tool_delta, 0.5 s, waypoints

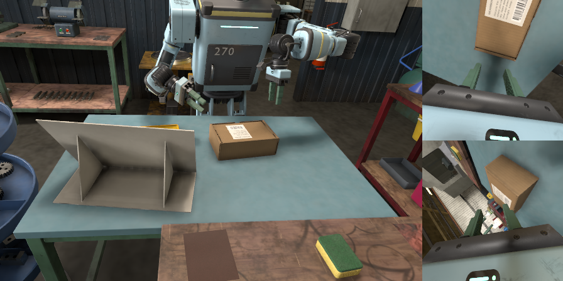R -13 462 989, 80 39 -46, -14 86 49, 44. L 277 420 991, 4 99 -16, -25 16 95, 50. Base. Camera 627, 3 53 84, 100 -6 0

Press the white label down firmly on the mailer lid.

R500500500501500501500 L492498497501500500500
